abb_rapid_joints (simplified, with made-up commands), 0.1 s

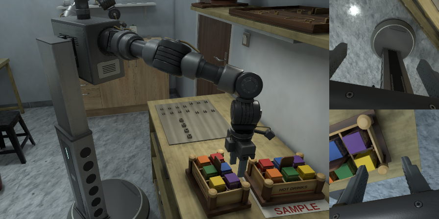R joints 70 105 -99 54 -69 21 -103, 82 -853 225, 0 0 -100, -58 -82 0, 53. L joints 135 29 -111 144 -59 25 -156, 338 190 416, 0 0 -100, 0 -100 0, 110. Torso joints 866. Base. Camera -519 -1152 770, 61 65 -46, 72 -69 -2
T_ROB_R: MoveAbsJ [70.1,105.4,-99.1,53.6,-69.5,20.9,-103.3], v10, fine, tool0;
T_ROB_R: g_MoveTo 53.2;
T_ROB_L: MoveAbsJ [135.4,28.9,-111.1,144.0,-59.2,25.0,-155.5], v10, fine, tool0;
T_ROB_L: g_MoveTo 110.0;
Set_torso [866.4];
Set_base [0.0,0.0,0.0];

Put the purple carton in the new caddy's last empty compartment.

T_ROB_R: MoveAbsJ [67.9,103.1,-103.6,44.1,-67.4,28.3,-106.2], v400, fine, tool0;
T_ROB_L: MoveAbsJ [135.4,28.9,-111.2,143.9,-59.2,25.0,-155.7], v10, fine, tool0;
